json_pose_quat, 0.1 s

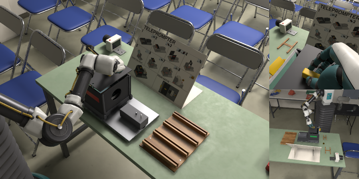R 517 -414 237, 17 44 -88, 97 -25 6, 9, tips 15 32 124, 21 58 126, 1 56 124, -9 40 59, -21 39 54. Base. Camera -348 -905 1067, 67 28 -69, 39 -92 0
{"arm": {"position": [0.517, -0.414, 0.237], "rotation": [0.122, -0.763, -0.599, -0.209], "gripper": 0.009, "thumb": [0.015, 0.032, 0.124], "index": [0.021, 0.058, 0.126], "middle": [0.001, 0.056, 0.124], "ring": [-0.009, 0.040, 0.059], "little": [-0.021, 0.039, 0.054]}, "base": [0.000, 0.000, 0.000]}

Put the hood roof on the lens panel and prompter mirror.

{"arm": {"position": [0.517, -0.414, 0.235], "gripper": 0.000, "thumb": [0.020, 0.072, 0.104], "index": [0.019, 0.036, 0.116], "middle": [0.005, 0.040, 0.115], "little": [-0.020, 0.038, 0.054]}}
